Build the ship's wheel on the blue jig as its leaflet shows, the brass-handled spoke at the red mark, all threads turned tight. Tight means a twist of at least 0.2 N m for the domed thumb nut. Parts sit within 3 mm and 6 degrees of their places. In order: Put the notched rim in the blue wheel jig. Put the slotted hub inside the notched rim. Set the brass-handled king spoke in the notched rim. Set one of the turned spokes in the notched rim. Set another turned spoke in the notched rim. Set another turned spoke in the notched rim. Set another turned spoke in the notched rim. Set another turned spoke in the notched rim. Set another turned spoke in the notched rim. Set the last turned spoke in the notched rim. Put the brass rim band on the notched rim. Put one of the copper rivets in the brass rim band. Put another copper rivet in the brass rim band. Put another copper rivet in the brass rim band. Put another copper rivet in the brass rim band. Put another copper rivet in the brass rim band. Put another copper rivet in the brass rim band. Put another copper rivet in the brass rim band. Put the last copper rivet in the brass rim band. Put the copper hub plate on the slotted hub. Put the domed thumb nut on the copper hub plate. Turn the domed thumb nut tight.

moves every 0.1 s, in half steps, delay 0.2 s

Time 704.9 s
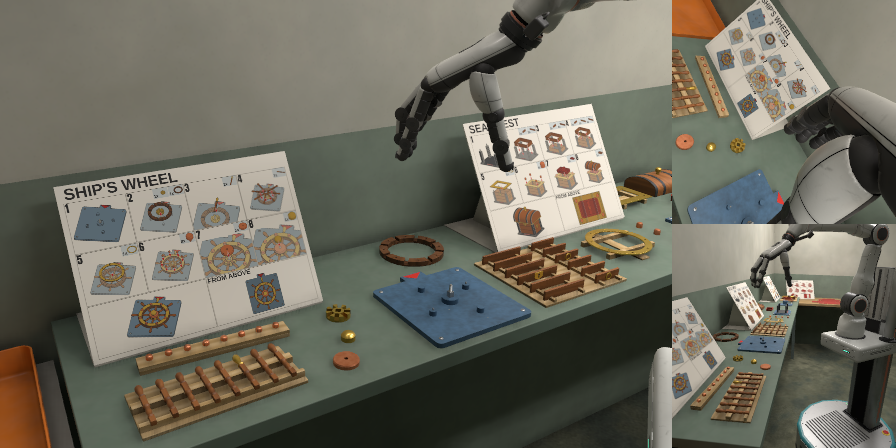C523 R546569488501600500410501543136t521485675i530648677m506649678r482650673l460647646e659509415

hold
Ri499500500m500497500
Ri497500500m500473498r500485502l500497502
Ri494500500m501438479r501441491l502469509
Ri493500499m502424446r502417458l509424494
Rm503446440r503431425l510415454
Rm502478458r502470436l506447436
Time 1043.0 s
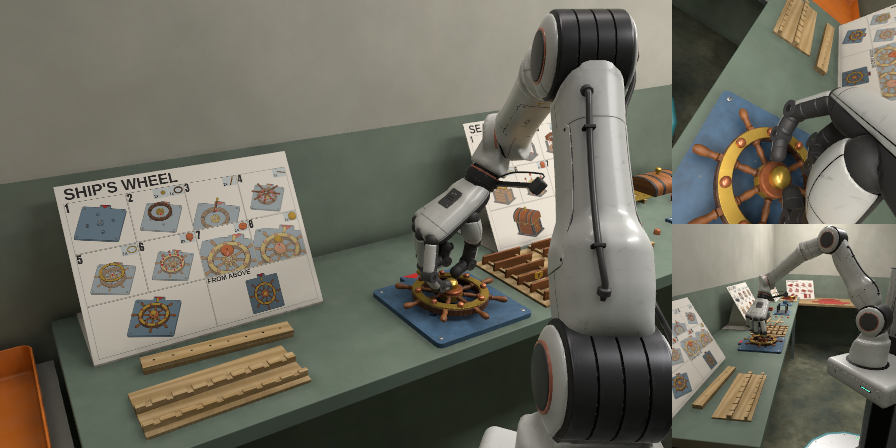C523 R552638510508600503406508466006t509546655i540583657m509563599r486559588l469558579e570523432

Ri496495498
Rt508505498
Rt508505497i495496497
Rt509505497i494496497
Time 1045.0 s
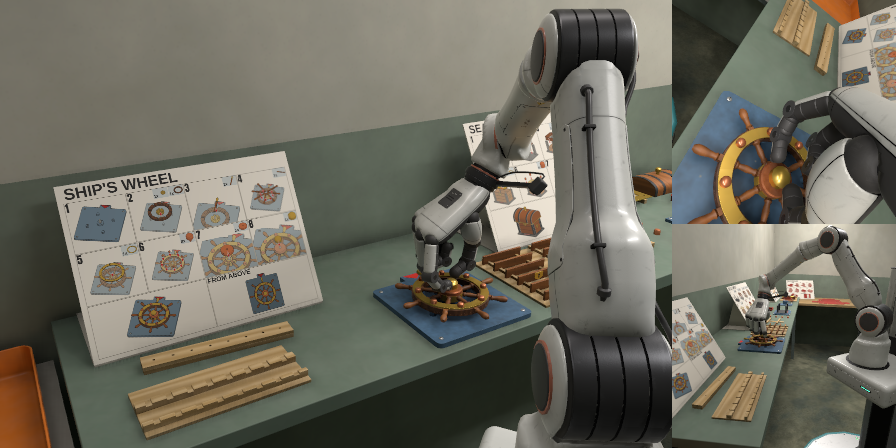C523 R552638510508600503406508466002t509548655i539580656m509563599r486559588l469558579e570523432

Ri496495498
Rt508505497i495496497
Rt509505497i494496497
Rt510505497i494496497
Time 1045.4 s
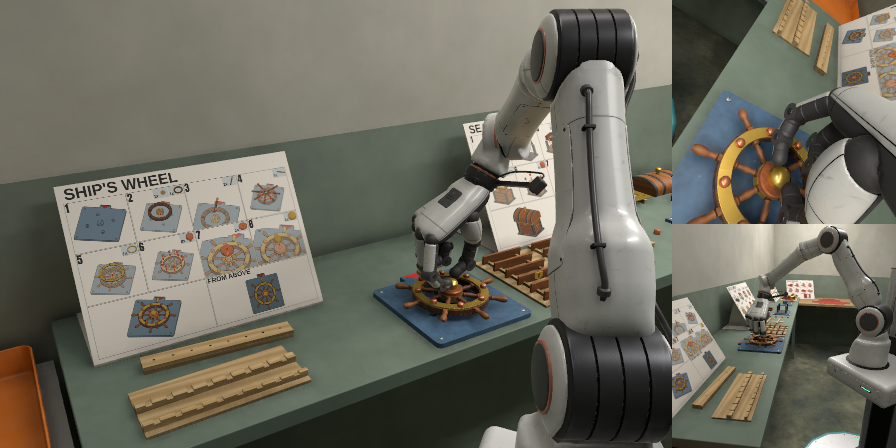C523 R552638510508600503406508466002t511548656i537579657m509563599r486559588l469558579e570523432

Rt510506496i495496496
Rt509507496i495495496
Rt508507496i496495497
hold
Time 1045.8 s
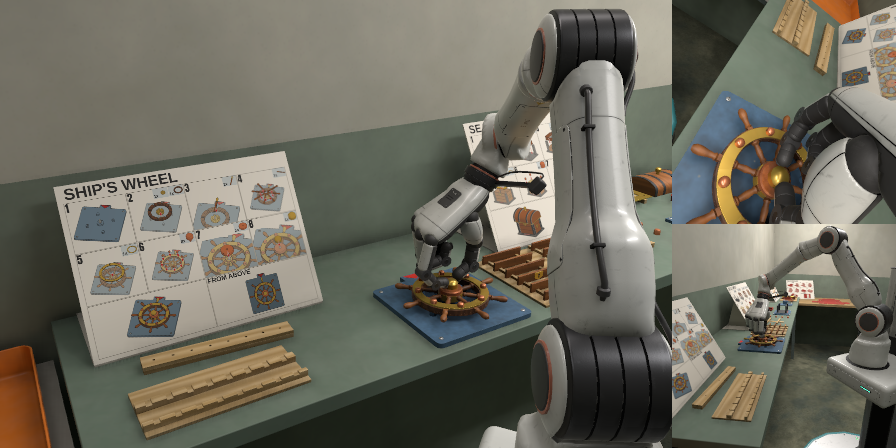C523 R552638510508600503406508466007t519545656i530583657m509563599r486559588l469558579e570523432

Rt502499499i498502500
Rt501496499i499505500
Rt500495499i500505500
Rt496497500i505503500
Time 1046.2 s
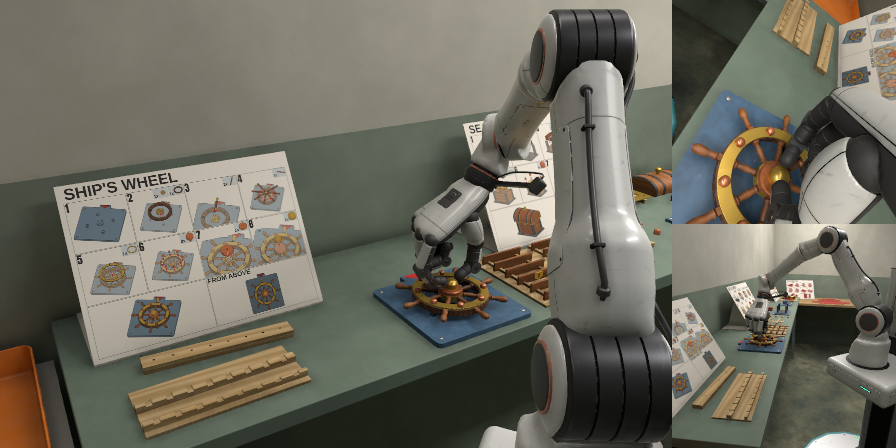C523 R552638510508600503406508466008t523544656i526583656m509563599r486559588l469558579e570524433

Rt490501500i510499500
R499500498t487505500i513496500
Rt489506500i510495500
Rt496507500i504494499
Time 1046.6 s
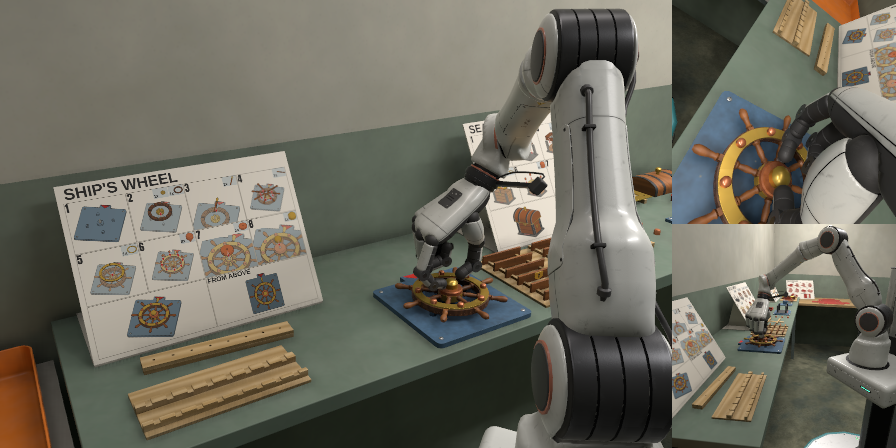C523 R552638510508600503406508466013t516541655i533587657m509563599r486559588l469558579e570523432

Rt502508499i497492498
Rt506509498i495491497
Rt507507499i495493498
Rt507506498i496495498
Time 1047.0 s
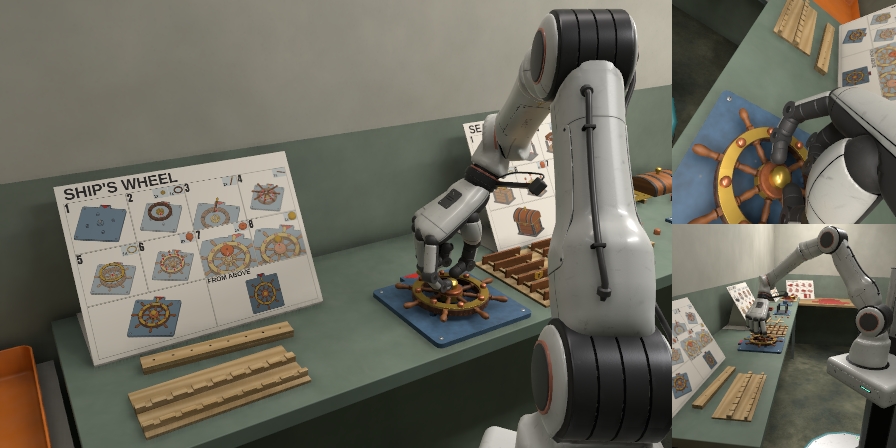C523 R552639510508600503406508466001t509548655i538579655m509563599r486559588l469558579e570523432

Rt508505498
Rt508505497i495496497
Rt509506497i494496497
Rt510506496i494496496
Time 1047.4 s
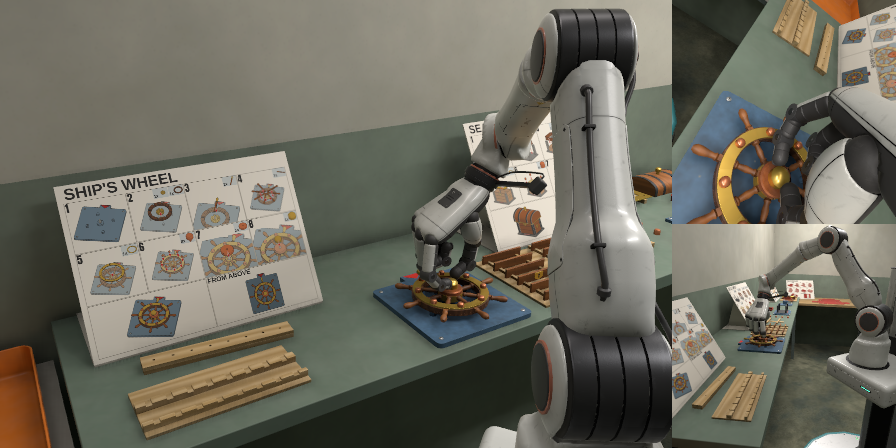C523 R552638510508600503406508466003t512547656i536580657m509563599r486559588l469558579e570523432

Rt510507496i495495497
Rt509507496i496495497
Ri497495497
Rt503500499i497501500
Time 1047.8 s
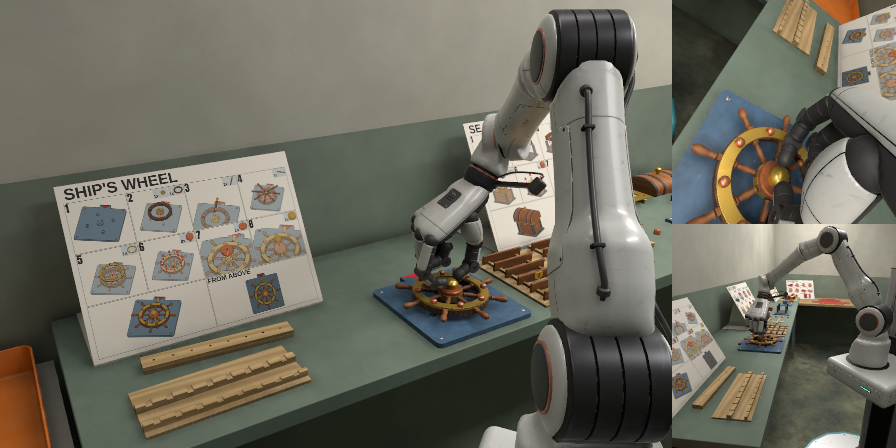C523 R552639510508600503406508466007t520544656i529583657m509563599r486559588l469558579e570523433

Rt502497499i499504500
Rt501495499i500506500
Rt498496500i503505500
Rt492499500i508501500
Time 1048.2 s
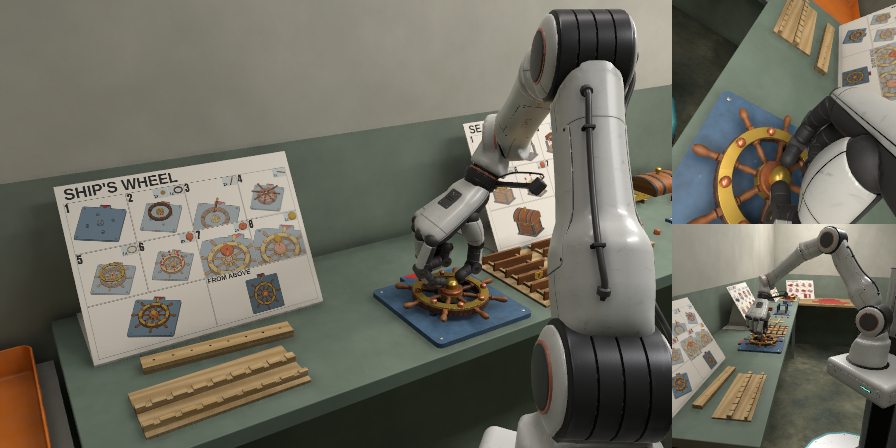C523 R552639510508600503406508466010t524543655i526585657m509563599r486559588l469558579e570523433

Rt488504500i512496500
Rt487506500i511494500
Rt492507500i506494500
Rt500507499i500493499
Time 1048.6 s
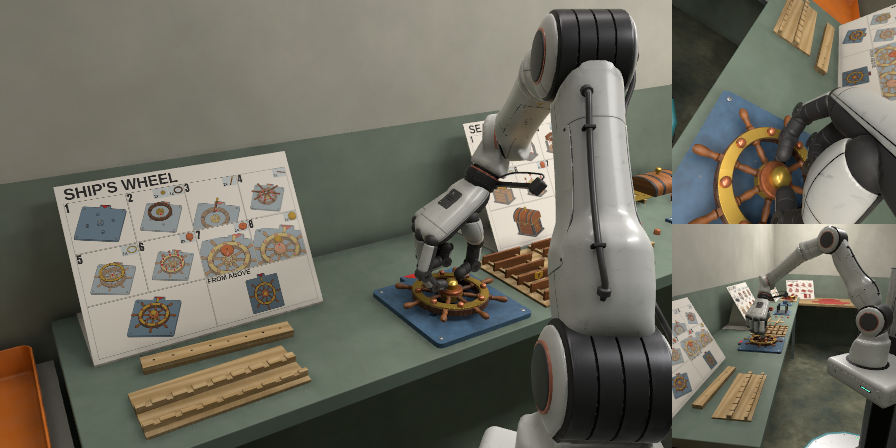C523 R552639510508600503406508466013t516541655i534587657m509563599r486559588l469558579e570523432

Rt505509498i496492497
Rt507509498i495492497
Rt507506499i496495498
Rt508505498i496495498
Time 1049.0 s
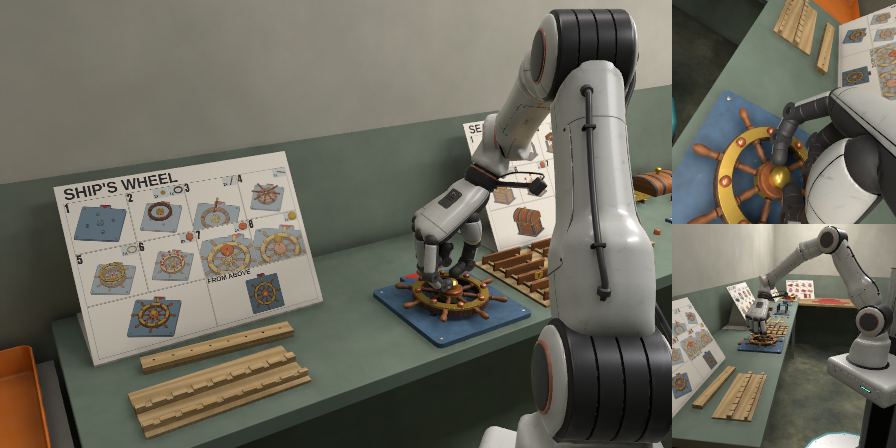C523 R552639510508600503406508466001t510549655i538579656m509563599r486559588l469558579e570523432

Rt508505497i495496497
Rt509505497i495496497
Rt509506497i494496497
Rt509506496i494496496
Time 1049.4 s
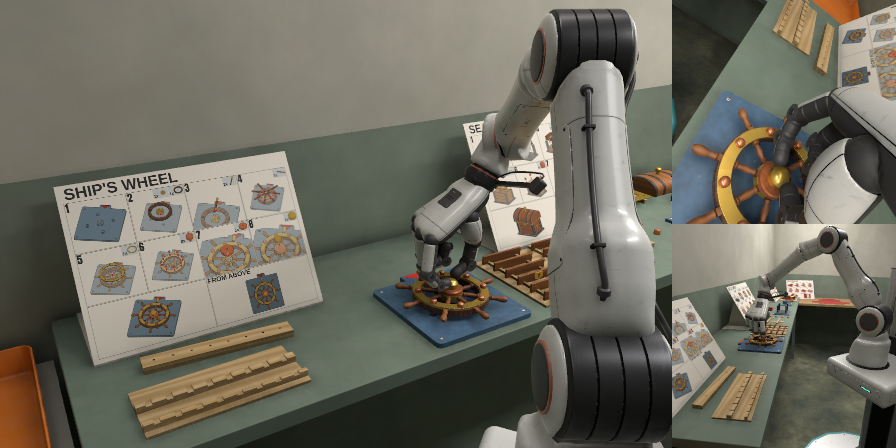C523 R552638510508600503406508466004t513547656i535580657m509563599r486559588l469558579e570523432

Rt509507496i495495496
Rt508507496i496494497
Ri498494497
Rt503498499i499503500
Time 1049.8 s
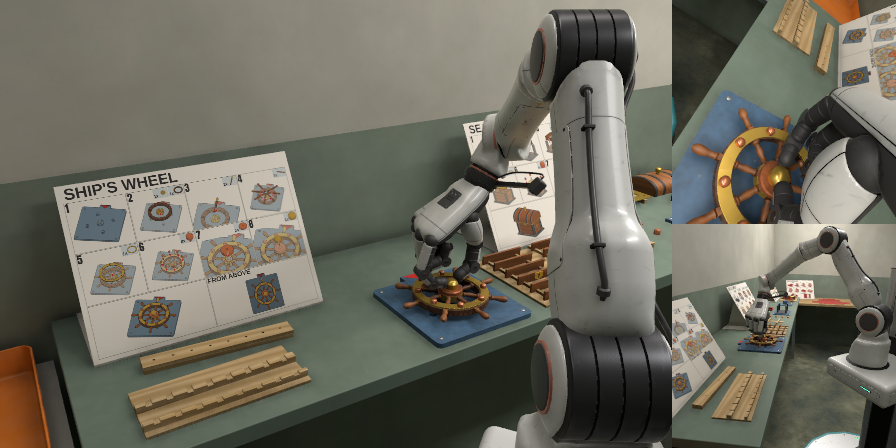C523 R552639510508600503406508466007t521544656i527583657m509563599r486559588l469558579e570524433

Rt501495499i500505500
Rt500496499i501505500
Rt494498500i505503500
Rt489502500i511498500
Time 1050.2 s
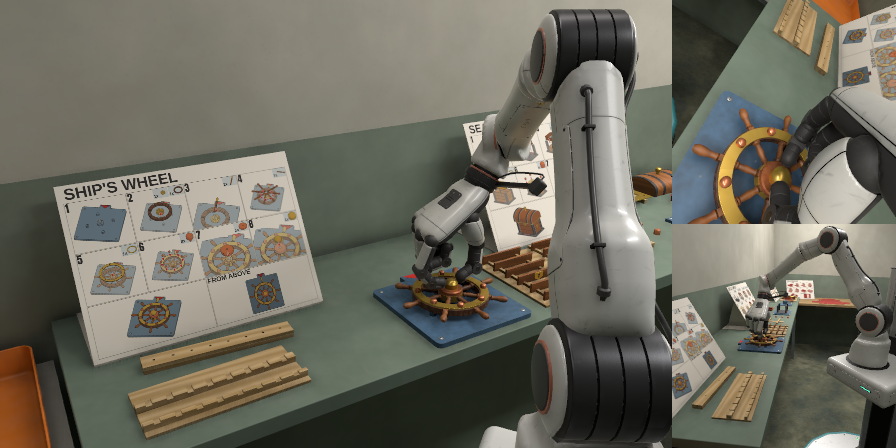C523 R552639510508600503406508466011t524542655i526585656m509563599r486559588l469558579e570523433

Rt487505500i513495500
Rt490506500i509494500
Rt497507500i502494499
Rt503508499i497492498
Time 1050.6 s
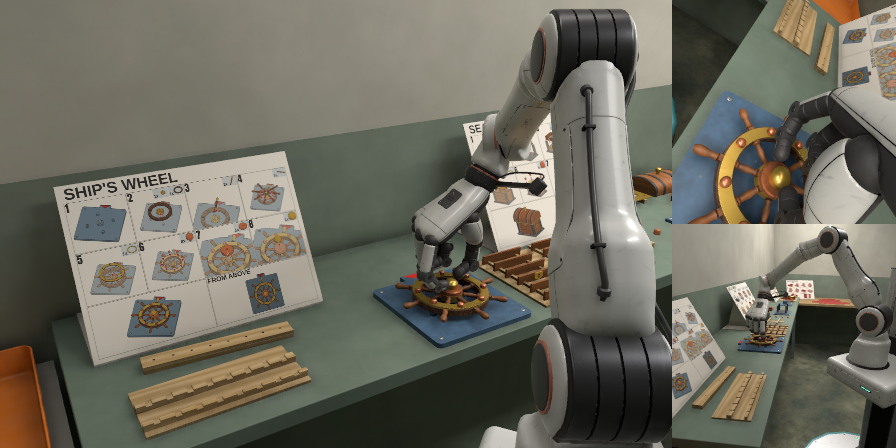C523 R552639510508600503406508466009t511543655i539585657m509563599r486559588l469558579e570523432

Rt506509498i495491497
Rt507506499i496494498
Rt507506498i496496498
Rt508505497i495496497
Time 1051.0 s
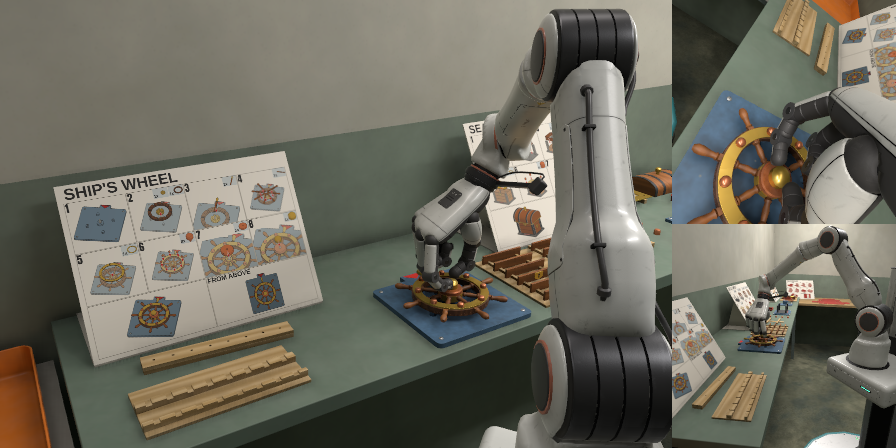C523 R552638510508600503406508466001t510549656i538578656m509563599r486559588l469558579e570523432

Rt509505497i495496497
Rt509506497i494496497
Rt509506497i494496497
Rt509507496i495495497
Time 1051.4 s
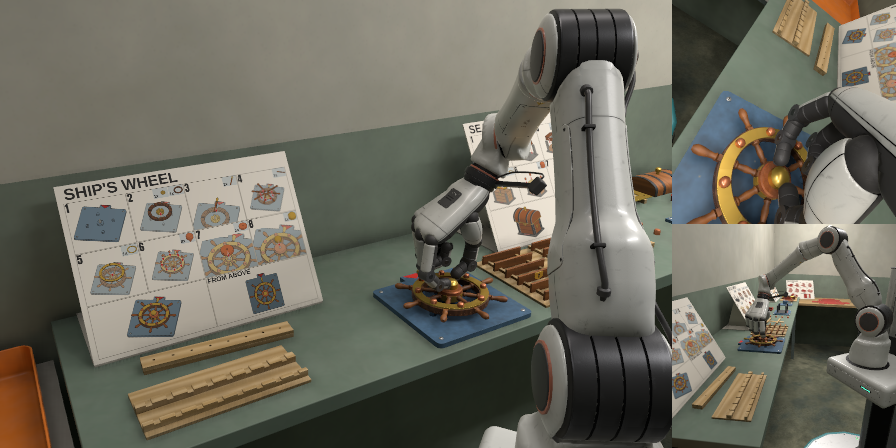C523 R552638510508600503406508466005t514546656i534581657m509563599r486559588l469558579e570523432

Rt508507496i496495497
Rt507508496
Rt503499499i498502500
Rt502496499i499505500
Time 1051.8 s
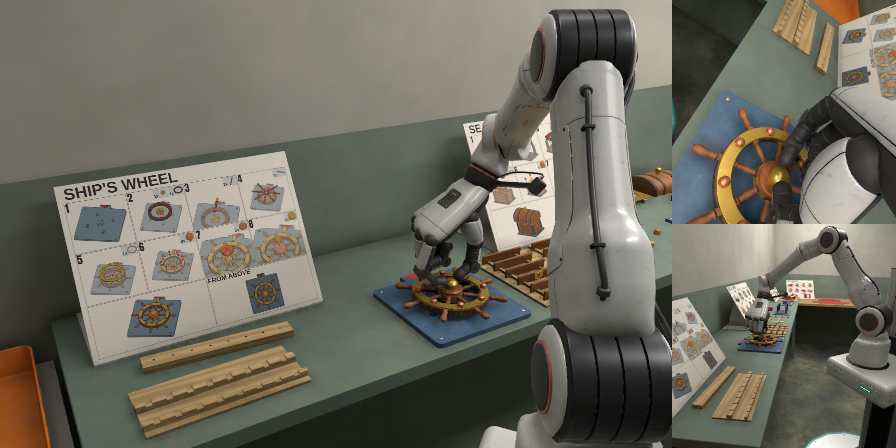C523 R552639510508600503406508466007t521544656i528583657m509563599r486559588l469558579e570523433

Rt501495499i500506500
Rt496497500i503504500
Rt491501500i509500500
Rt487504500i512496500
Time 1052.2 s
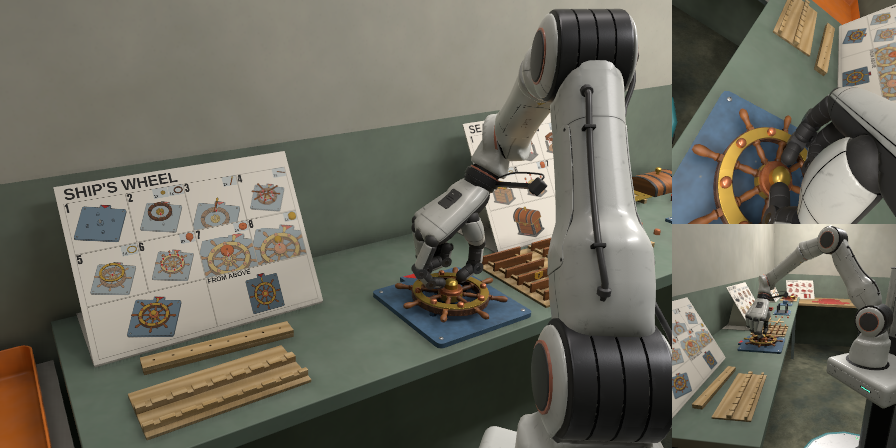C523 R552639510508600503406508466013t524541655i526587657m509563599r486559588l469558579e570523432

Rt488506500i511494500
Rt494506499i505494499
Rt501508499i499493498
Rt506509498i495491497
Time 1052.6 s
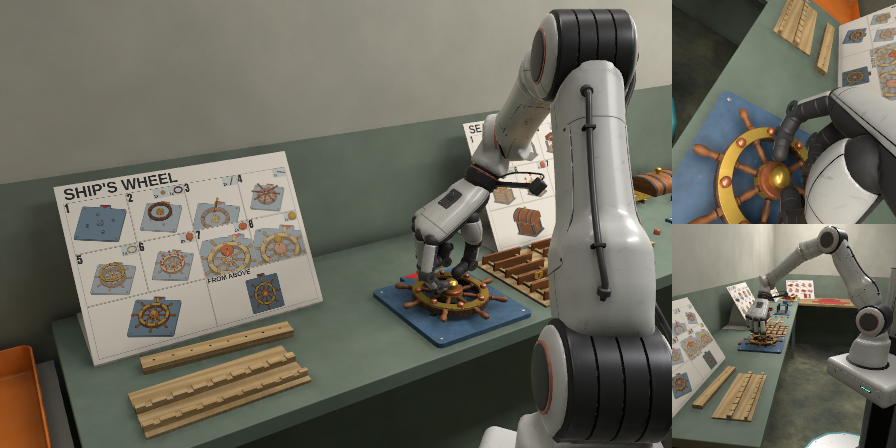C523 R552639510508600503406508466009t510544655i539585657m509563599r486559588l469558579e570523432

Rt507507499i495493498
hold
Rt508506498i496495498
Rt508505497i495495497
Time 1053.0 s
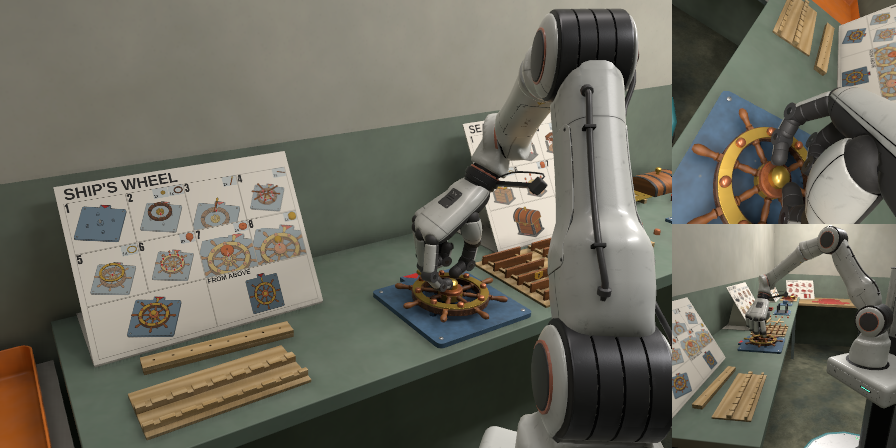C523 R552638510508600503406508466002t510548656i537579656m509563599r486559588l469558579e570523432

Rt509505497i494496497
Rt510506496i494496496
Rt510507496i495495496
Rt509507496i496495497
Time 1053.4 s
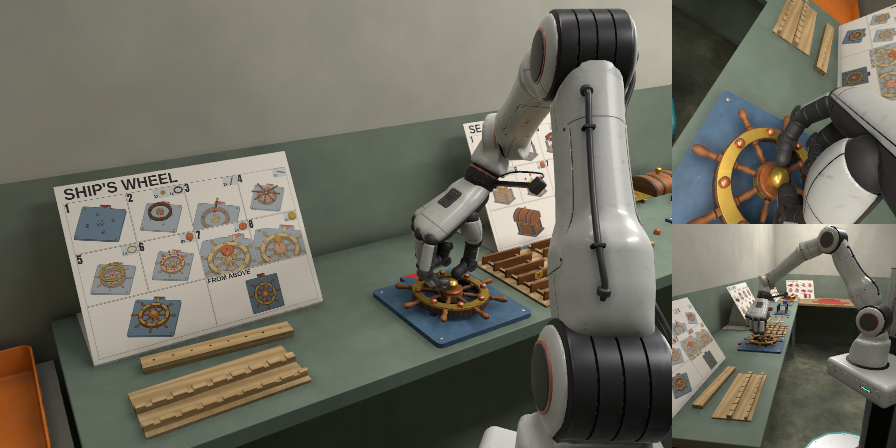C523 R552638510508600503406508466006t515545657i532582657m509563599r486559588l469558579e570523432

Ri497494497
Rt503500499i497501500
Rt502498499i499503500
Rt502495499i500506500
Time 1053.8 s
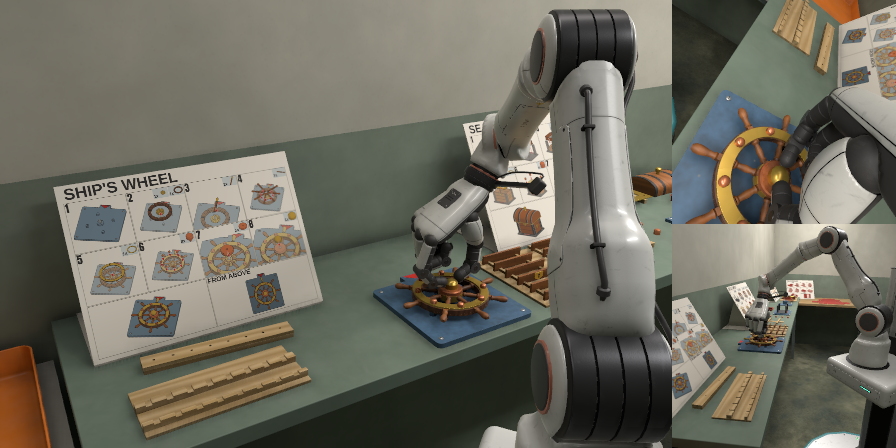C523 R552639510508600503406508466008t522544656i527583656m509563599r486559588l469558579e570524433

Rt499496500i502505500
Rt493499500i506502500
Rt488503500i511497500
Rt487506500i512494500
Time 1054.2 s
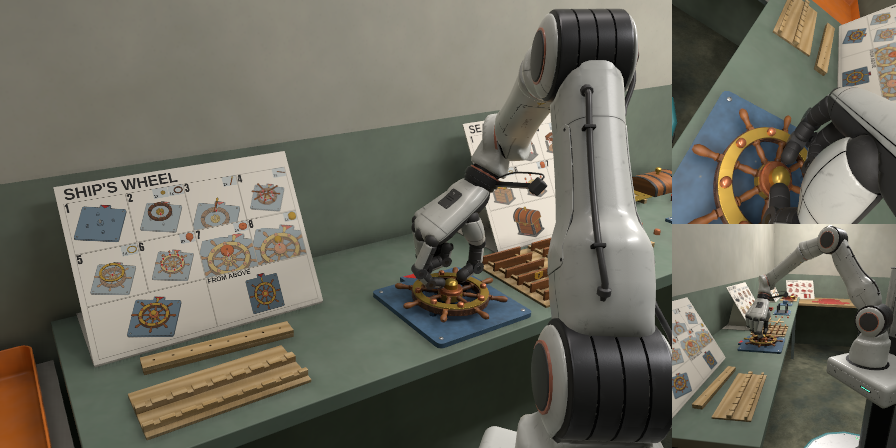C523 R552639510508600503406508466014t524540655i526588656m509563599r486559588l469558579e570523432

Rt491506500i508494500
Rt498507499i501494499
Rt504508499i496492498
Rt507509498i495491497
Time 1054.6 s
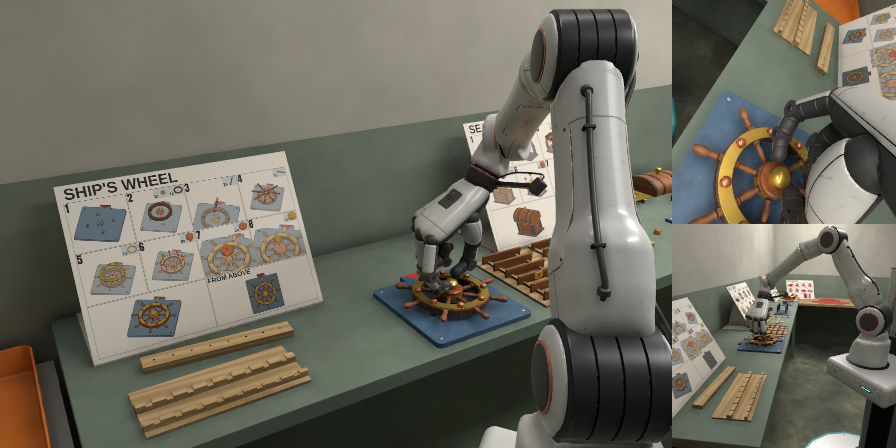C523 R552639510508600503406508466005t508546655i540582656m509563599r486559588l469558579e570523432

Rt507506499i496495498
Rt508505498
Rt508505498i495496497
Rt509505497i495496497
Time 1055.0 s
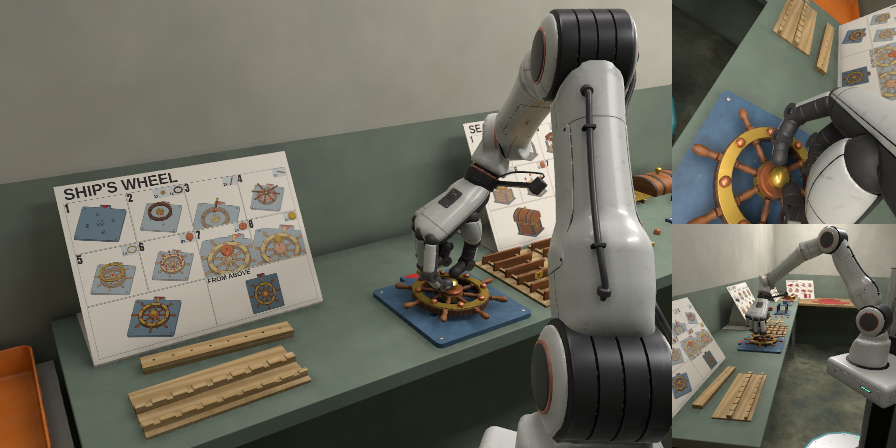C523 R552638510508600503406508466001t510549656i538579656m509563599r486559588l469558579e570523432

Rt509506497i494496497
Rt510506496i495496496
Rt509507496i495495496
Rt508507496i496494497
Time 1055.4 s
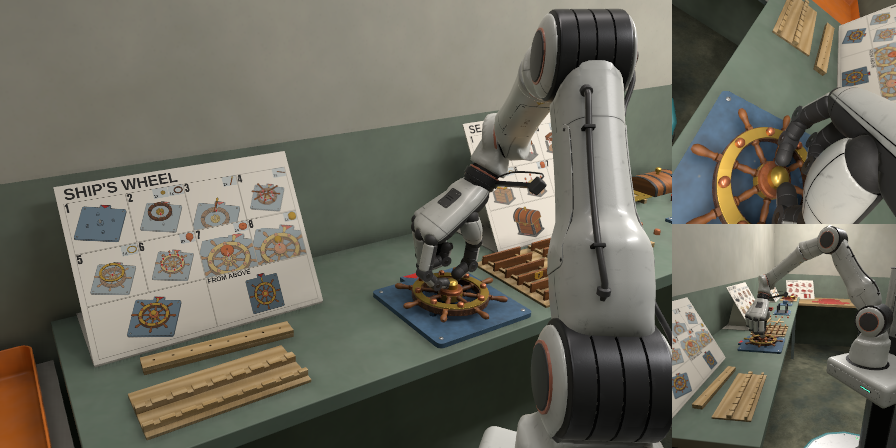C523 R552638510508600503406508466006t516545656i531582657m509563599r486559588l469558579e570523432

Rt507507496i498494497
Rt503499499i499502500
Rt502496499i500505500
Rt500496500i500506500
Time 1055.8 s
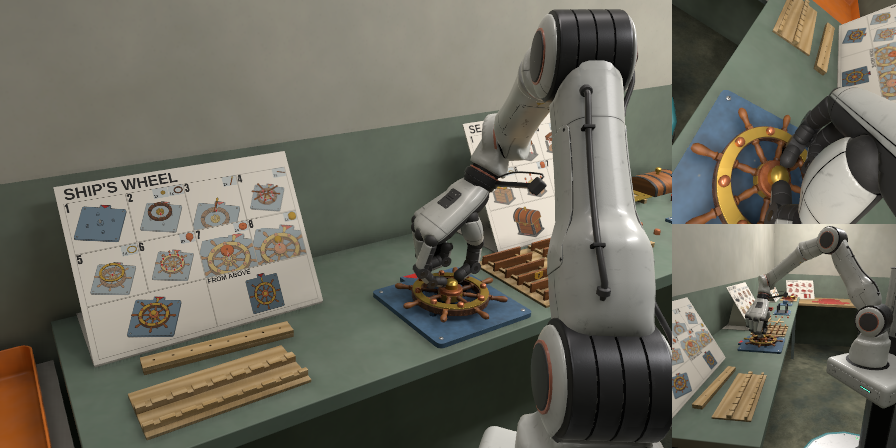C523 R552639510508600503406508466008t522544656i526583657m509563599r486559588l469558579e570524433

Rt495497500i504503500
Rt489501500i509499500
Rt487504500i513495500
Rt489506500i511494500
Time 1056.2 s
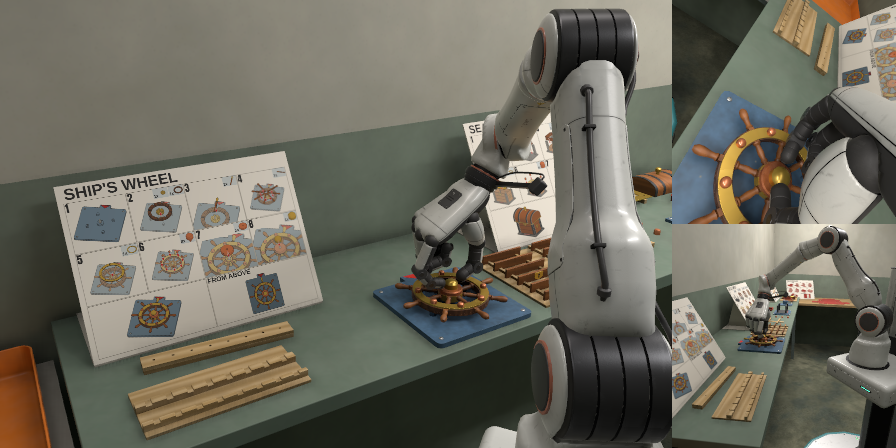C523 R552639510508600503406508466014t521540655i529588656m509563599r486559588l469558579e570523432

Rt496507499i504494499
Rt502508499i497493498
Rt506509498i494491497
Rt507507499
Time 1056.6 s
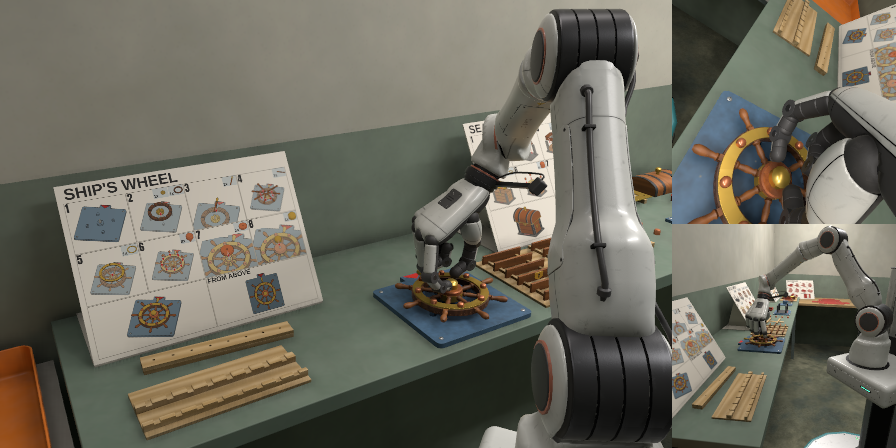C523 R552639510508600503406508466004t509547655i540581656m509563599r486559588l469558579e570523432

Rt507506499i496495498
Rt508505498
Rt509505497i495496497
Rt509505497i494496497
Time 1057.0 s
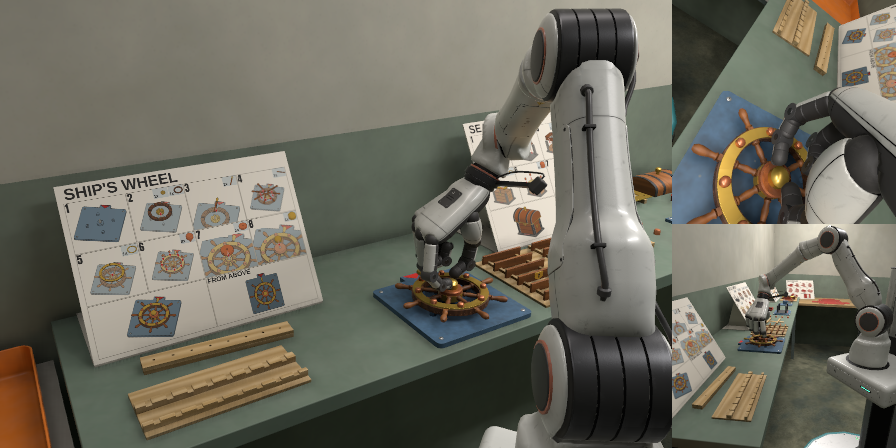C523 R552638510508600503406508466002t511548656i537580657m509563599r486559588l469558579e570523432

R501502497t510506497i494496497
Rt509507496i495495496
Rt509507496i496495497
Ri497494497
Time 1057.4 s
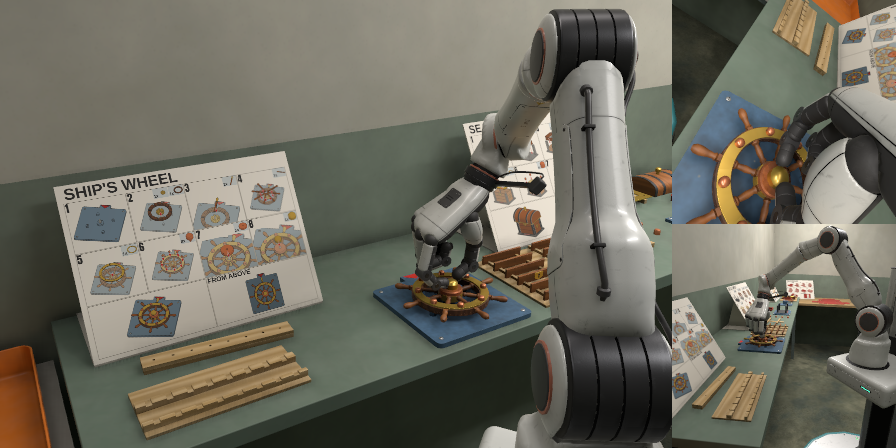C523 R552638510508600503406508466007t518545657i530582657m509563599r486559588l469558579e570523433

Rt504500499i497501500
Rt502497499i499504500
Rt501495499i500506500
Rt498496500i503504500
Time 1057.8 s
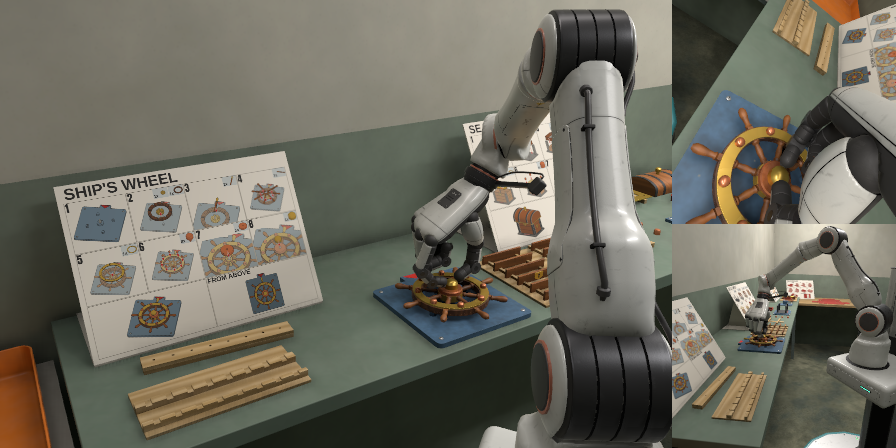C523 R552639510508600503406508466008t523544656i526584657m509563599r486559588l469558579e570524433

Rt492499500i507501500
Rt487504500i511497500
Rt487506500i512494500
Rt493507500i507494500
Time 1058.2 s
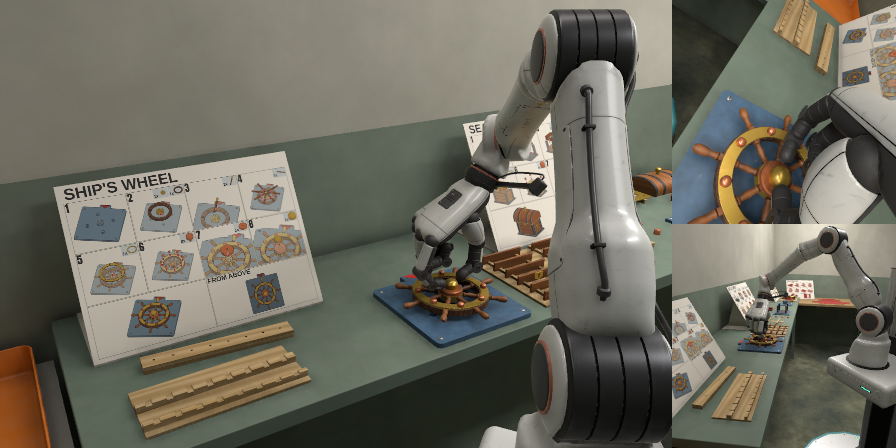C523 R552639510508600503406508466014t518540655i531588657m509563599r486559588l469558579e570524433

Rt500507499i500493498
Rt505509498i495492497
Rt506508498i495492497
Rt507506499
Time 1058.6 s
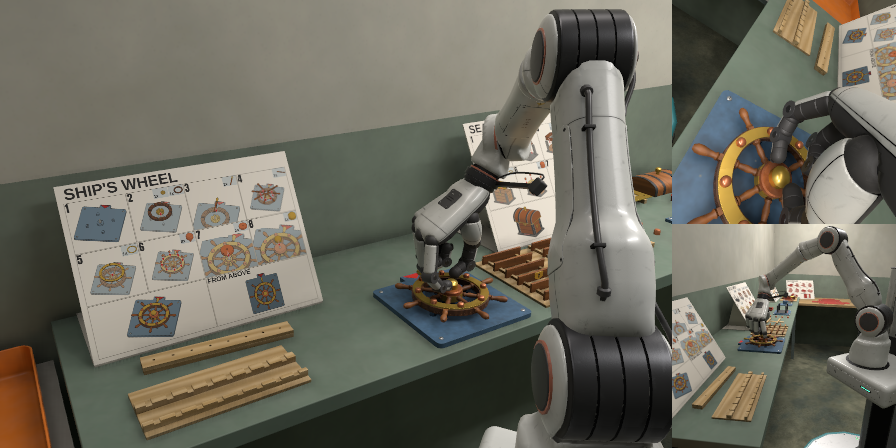C523 R552639510508600503406508466003t509548655i540581656m509563599r486559588l469558579e570524433

Ri496495498
hold
Rt508505497i496495497
Rt508505497i496495497
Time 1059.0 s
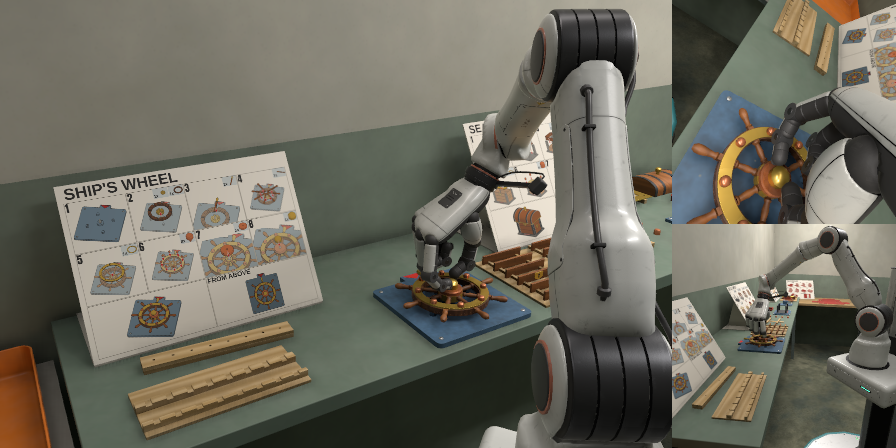C523 R552638510508600503406508466002t510548656i537580657m509563599r486559588l469558579e570523433

Rt508505497
Rt508506497i496495497
hold
Ri497495497
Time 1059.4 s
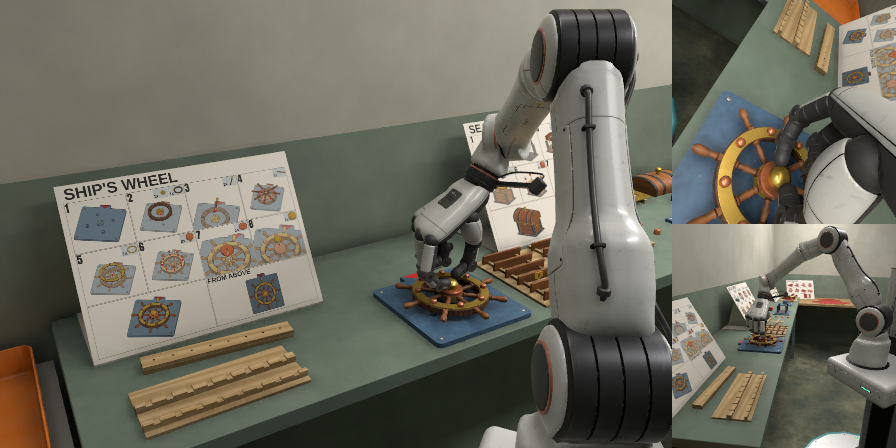C523 R552639510508600503406508466005t514546656i534581657m509563599r486559588l469558579e570523433

Rt501499499i500502499
Rt499496499i502505499
hold
Rt496498500i504502501
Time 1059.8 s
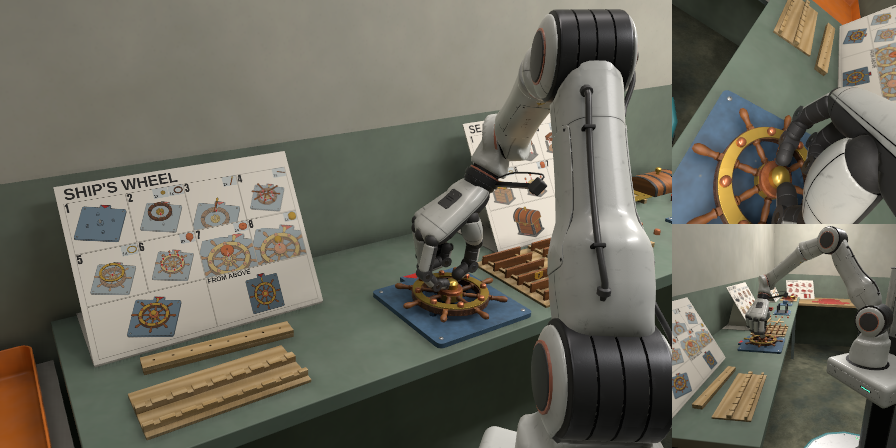C523 R552639510508600503407508466006t516545656i532583656m509563599r486559588l469558579e570524433

Rt495502500i505498500
Rt494504500i506496500
Rt496504500
Rt500505499i500495499
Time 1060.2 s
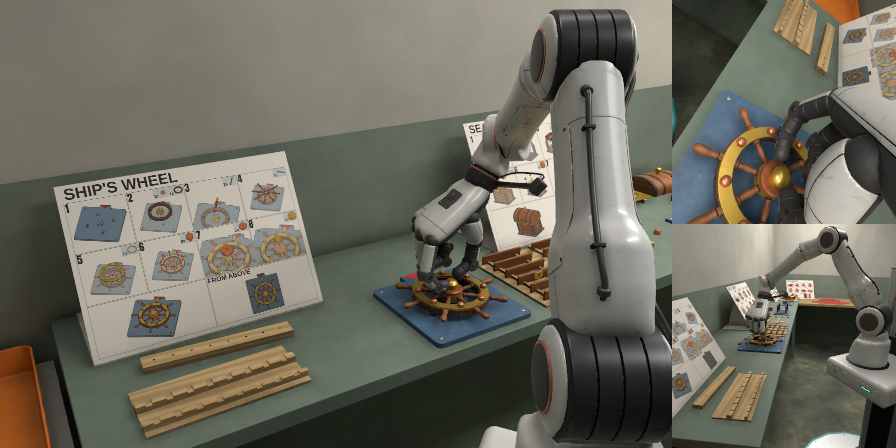C523 R552639510508600503406508466009t511544655i538585656m509563599r486559588l469558579e570524433

Rt504507499i496493498
Rt506509498i494491497
Rt507506499i496494498
hold
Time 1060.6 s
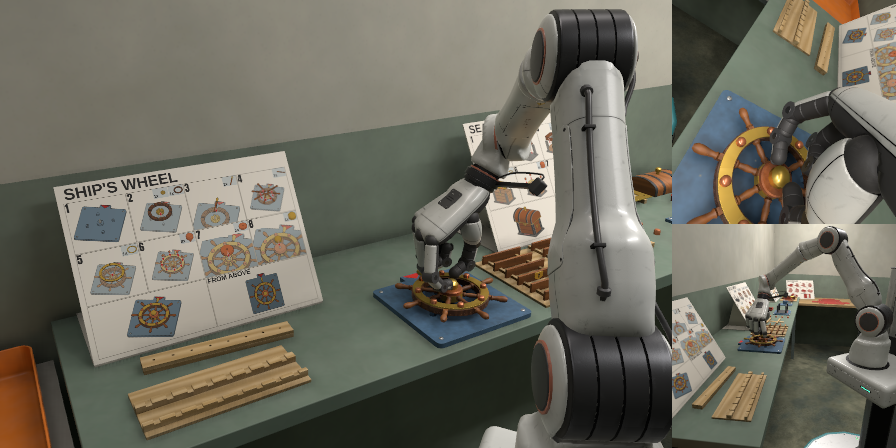C523 R552639510508600503406508466001t510549655i538579655m509563599r486559588l469558579e570524433

hold
Ri496495497
hold
hold
Rt507505498i497495497
